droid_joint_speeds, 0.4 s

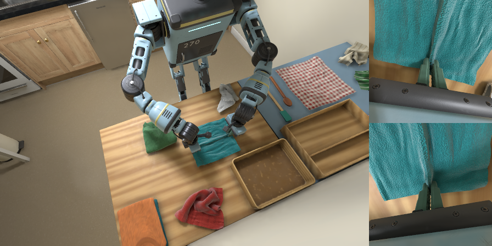R joints 102 35 -98 72 91 -70 -55, 586 -240 817, -1 11 -99, 100 1 -1, 4. L joints 100 0 -95 49 89 -70 -39, 589 -28 817, 0 -17 -99, -100 -3 1, 6. Torso joints 436. Base. Camera 888 -363 1704, -45 13 -88, 36 93 -5

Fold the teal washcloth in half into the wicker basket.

[0.02, 0.01, 0.00, 0.03, -0.01, -0.01, 0.02, 1.00, 0.01, 0.01, 0.01, 0.03, 0.00, -0.01, 0.01, 0.93, 0.000, 0.000, 0.000, 0.000]
